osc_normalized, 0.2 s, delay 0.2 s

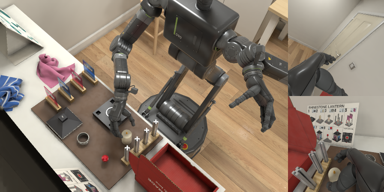R 509 66 913, -1 63 -77, 100 1 0, 68, tips 15 6 124, 24 88 126, 6 89 125, -10 40 66, -21 39 59. L 366 461 1373, 98 12 -19, 12 -99 4, 96, tips 15 12 123, 21 -106 124, 4 -106 125, -13 -107 122, -28 -104 102. Base. Camera 969 537 2205, -42 -35 -84, -70 71 5

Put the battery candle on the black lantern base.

[0.002, -0.001, -0.096, 0.000, 0.000, 0.000, -0.08, 0.000, 0.021, 0.000, 0.000, -0.022, 0.000, 0.000, -0.027, 0.000, 0.000, 0.000, 0.000, 0.000, 0.000, 0.000, 0.000, 0.000, 0.000, 0.000, 0.000, 0.000, -1.00, 0.000, 0.000, 0.000, 0.000, 0.000, 0.000, 0.000, 0.000, 0.000, 0.000, 0.000, 0.000, 0.000, 0.000, 0.000, 0.000, 0.000, 0.000]
